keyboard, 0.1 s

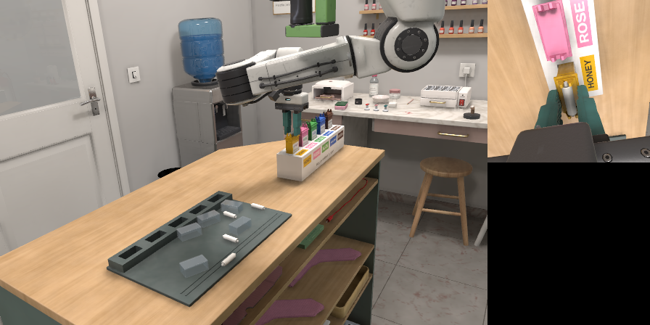R 134 375 1274, 0 100 0, 83 0 -55, 22. Base. Camera 531, -2 35 94, 100 6 0

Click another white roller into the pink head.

> a1 r8 s1
